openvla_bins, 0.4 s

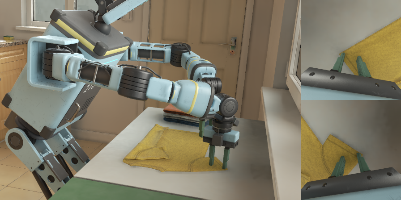R 232 218 1312, -6 97 24, 88 16 -45, 36. L 235 143 1618, -6 97 24, -87 7 -49, 37. Base. Camera 524, 6 -97 -24

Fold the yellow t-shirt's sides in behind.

126 127 129 128 128 128 61 125 128 127 128 129 127 54 128 128 128
